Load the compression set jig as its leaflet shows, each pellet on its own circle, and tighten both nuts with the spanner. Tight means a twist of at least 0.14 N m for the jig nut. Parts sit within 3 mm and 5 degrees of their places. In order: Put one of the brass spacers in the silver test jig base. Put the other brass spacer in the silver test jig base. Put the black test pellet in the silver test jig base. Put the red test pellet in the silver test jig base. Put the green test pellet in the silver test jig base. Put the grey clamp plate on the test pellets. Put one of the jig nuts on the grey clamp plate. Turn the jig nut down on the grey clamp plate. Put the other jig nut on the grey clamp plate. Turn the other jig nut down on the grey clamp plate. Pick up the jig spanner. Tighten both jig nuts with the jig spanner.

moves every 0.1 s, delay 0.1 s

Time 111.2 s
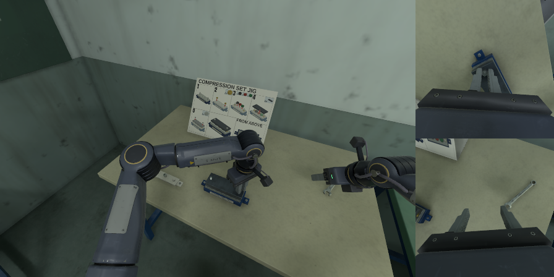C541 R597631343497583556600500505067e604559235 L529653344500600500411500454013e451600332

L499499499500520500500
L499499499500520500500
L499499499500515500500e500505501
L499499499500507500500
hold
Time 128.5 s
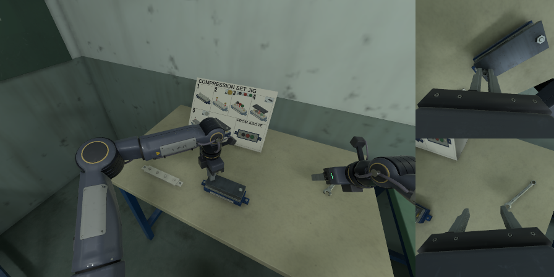C541 R598631343497583556600500505067e604559235 L501652358500600500532500405012e429593327

L499500500500560500500
L499500500500560500500e499513504
L499500500501560500500
L499500500501560500500
L499500499500559500500e501511504
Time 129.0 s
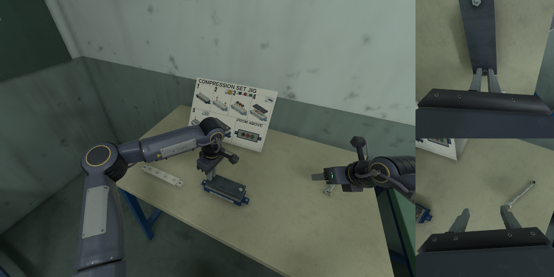C541 R598630343497583556600500505067e604559235 L501652358500600500431500428012e429598329

L499500499500561500500
L499500499500560500500
L499500499500561500500
L499500499500556500510e500509502
L499499499500536500507
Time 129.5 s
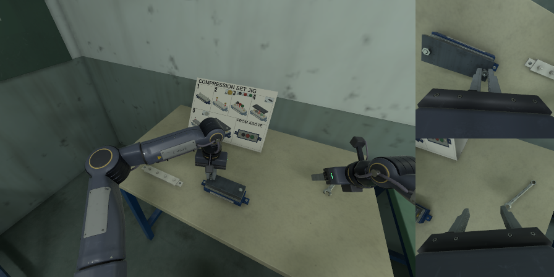C541 R598631343497583556600500505067e604559235 L501652358500600500404500528012e429603330

L499499499500514500500
hold
L500500499500496500500
L500500499500475500500
L499499500500453500500e500495499
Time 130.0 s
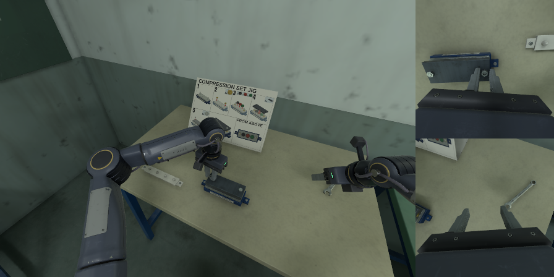C541 R598630343497583556600500505067e604559235 L501652358500600500417500555019e429604331

L499498499500442500500
L499499499500440500500
L500500499500440500500e500493498
L499499499500440499500
L499499499500440499500
